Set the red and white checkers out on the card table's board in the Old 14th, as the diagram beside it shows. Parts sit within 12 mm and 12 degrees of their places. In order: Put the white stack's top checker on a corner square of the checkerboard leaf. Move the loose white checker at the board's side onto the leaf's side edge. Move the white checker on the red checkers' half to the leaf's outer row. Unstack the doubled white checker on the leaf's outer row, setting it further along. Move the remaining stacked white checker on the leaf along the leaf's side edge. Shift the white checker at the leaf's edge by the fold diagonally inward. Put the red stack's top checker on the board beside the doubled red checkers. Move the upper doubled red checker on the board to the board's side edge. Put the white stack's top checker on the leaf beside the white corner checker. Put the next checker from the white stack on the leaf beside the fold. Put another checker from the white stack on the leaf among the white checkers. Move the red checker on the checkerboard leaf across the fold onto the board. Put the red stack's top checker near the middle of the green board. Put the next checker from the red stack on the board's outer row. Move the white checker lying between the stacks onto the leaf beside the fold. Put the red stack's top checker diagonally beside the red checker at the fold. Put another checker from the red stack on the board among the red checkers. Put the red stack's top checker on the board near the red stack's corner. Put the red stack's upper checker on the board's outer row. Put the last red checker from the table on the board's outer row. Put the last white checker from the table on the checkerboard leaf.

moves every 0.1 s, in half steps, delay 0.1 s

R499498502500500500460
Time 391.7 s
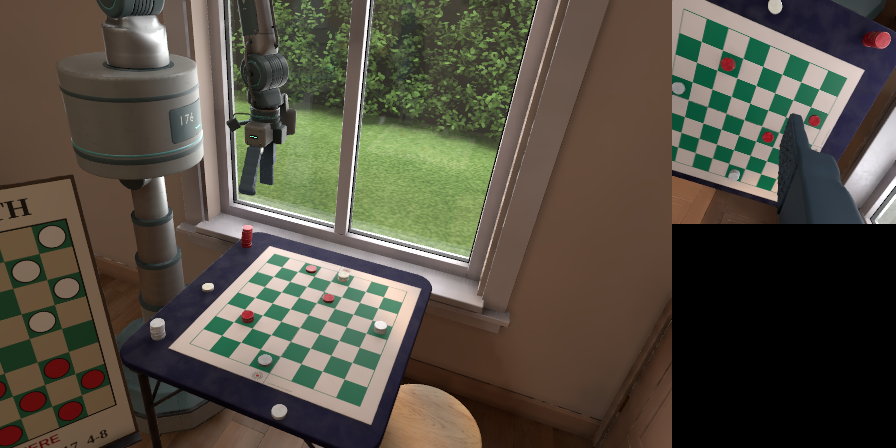C530 R466617498501600500527500596090e440461517

R505492490498502501460
R514484471498506499460
R525474445495510497460
R533468425492512496469
R536462410491514497500
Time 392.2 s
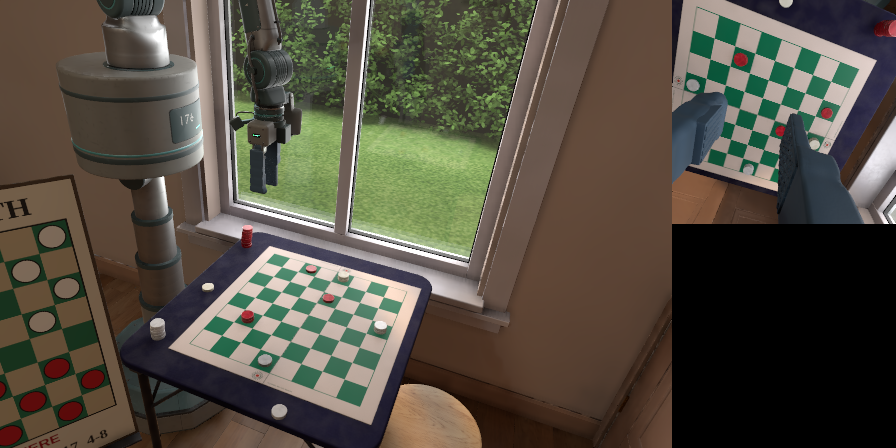C530 R470613490501600497532502595040e439461515

R534458405489516498500
R531456402487518499500
R526454402487518499500
R521454401487516500500
R517454398486516498500
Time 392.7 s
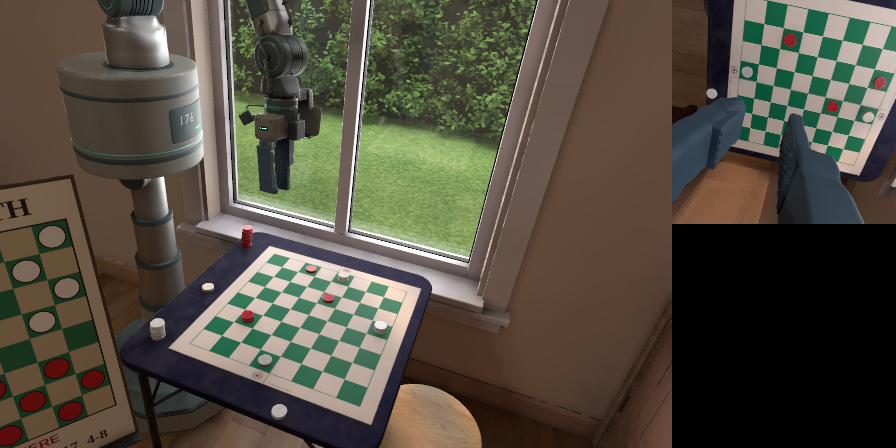C530 R478602464502599487546510588033e435461511

R512454399486518498500
R509452401484518500500
R506450401484518500500
R502448399483520499500
R497448400483520500500
